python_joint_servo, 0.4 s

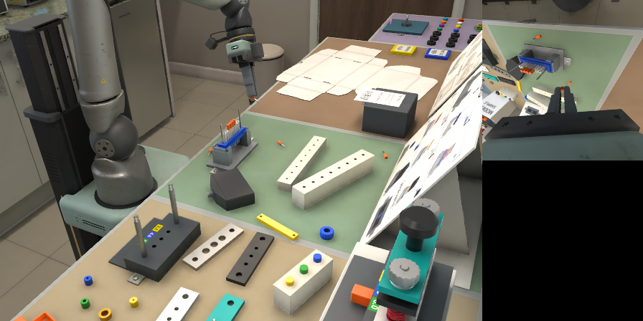R joints -16 -4 40 118 -28 73 57, 311 225 123, 35 -35 -87, -7 91 -40, 6. Torso joints 352. Camera 824 -751 623, -42 73 -54, 88 46 -6
arm.servo_j([-0.278, -0.073, 0.694, 2.061, -0.490, 1.274, 1.002])
arm.gripper.move(0.006)
torso.move(0.352)

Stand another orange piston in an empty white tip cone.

arm.servo_j([-0.272, -0.051, 0.657, 2.002, -0.432, 1.386, 0.654])
arm.gripper.move(0.000)
